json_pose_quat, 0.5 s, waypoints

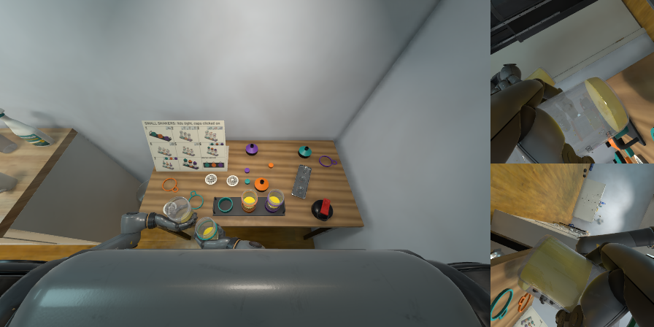R 245 149 964, 81 45 -39, -49 87 -1, 26, tips 18 22 122, 25 67 123, 6 62 121, -15 69 120. L 323 250 906, 69 -69 -24, 72 69 7, 51, tips 20 -9 122, 27 -81 124, 6 -72 127, -15 -77 120. Base. Head 0 58. Camera 119 0 1655, 53 0 -85, 0 -100 0
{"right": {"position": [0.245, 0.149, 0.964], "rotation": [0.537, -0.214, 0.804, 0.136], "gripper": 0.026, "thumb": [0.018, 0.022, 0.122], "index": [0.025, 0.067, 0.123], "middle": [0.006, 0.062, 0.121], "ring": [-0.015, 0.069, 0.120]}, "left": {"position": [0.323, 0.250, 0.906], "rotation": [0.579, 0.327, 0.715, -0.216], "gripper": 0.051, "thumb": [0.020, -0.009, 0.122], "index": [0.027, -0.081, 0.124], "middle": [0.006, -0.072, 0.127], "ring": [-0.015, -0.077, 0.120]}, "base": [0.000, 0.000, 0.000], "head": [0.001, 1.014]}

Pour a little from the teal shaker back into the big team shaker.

{"right": {"position": [0.202, 0.168, 0.986], "rotation": [0.460, -0.256, 0.840, 0.132], "gripper": 0.011, "thumb": [0.020, 0.051, 0.114], "index": [0.024, 0.050, 0.118], "ring": [-0.015, 0.067, 0.119]}, "left": {"rotation": [0.577, 0.329, 0.715, -0.218], "gripper": 0.036, "thumb": [0.020, -0.053, 0.112], "index": [0.025, -0.062, 0.121], "middle": [0.006, -0.044, 0.118], "ring": [-0.015, -0.072, 0.120]}}
